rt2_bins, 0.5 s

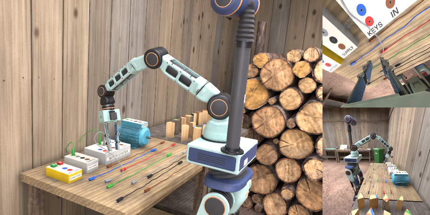R 545 75 127, -31 13 -94, -38 -93 0, 31. Base. Camera -438 1335 646, 49 -85 -19, -86 -51 6

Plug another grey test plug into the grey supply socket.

0 114 148 127 144 164 67 198 128 128 128
